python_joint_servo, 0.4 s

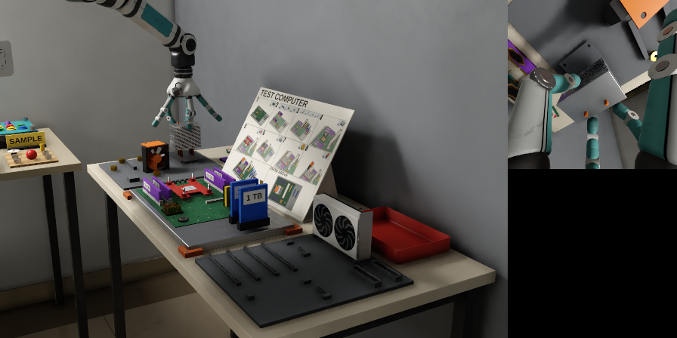R joints -14 81 42 1 58 -68, 757 175 130, -1 1 -100, 15 99 1, 65, tips 0 -40 146, 112 -37 129, 24 32 146, -24 33 146, -109 -35 133. Torso joints 862. Base. Camera -214 -1485 555, 58 76 -29, 80 -60 0
arm.servo_j([-0.242, 1.411, 0.725, 0.012, 1.008, -1.183])
arm.gripper.move(0.065)
arm.move_thumb(0.000, -0.040, 0.146)
arm.move_index(0.112, -0.037, 0.129)
arm.move_middle(0.024, 0.032, 0.146)
arm.move_ring(-0.024, 0.033, 0.146)
arm.move_little(-0.109, -0.035, 0.133)
torso.move(0.862)
base.move(0.000, 0.000, 0.000)

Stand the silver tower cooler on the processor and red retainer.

arm.servo_j([-0.242, 1.446, 0.694, 0.011, 1.003, -1.183])
arm.gripper.move(0.052)
arm.move_thumb(0.000, -0.034, 0.146)
arm.move_middle(0.019, 0.026, 0.146)
arm.move_ring(-0.020, 0.028, 0.146)
arm.move_little(-0.113, -0.037, 0.128)
